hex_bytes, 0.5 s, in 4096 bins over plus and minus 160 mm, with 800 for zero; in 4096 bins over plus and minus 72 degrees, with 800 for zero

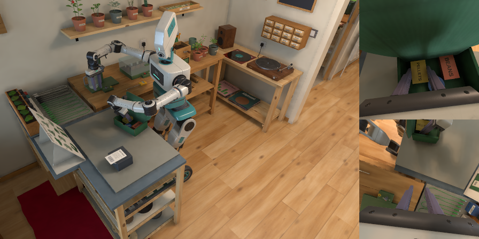R -583 1083 1677, 0 100 0, -59 0 -80, 40. L -344 1259 1526, 27 90 35, 81 -1 -59, 48. Base. Camera 1307, 3 63 77, 100 -5 0

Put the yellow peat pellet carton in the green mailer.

800800800800800800AFF7BB8018877FD803801822800800800
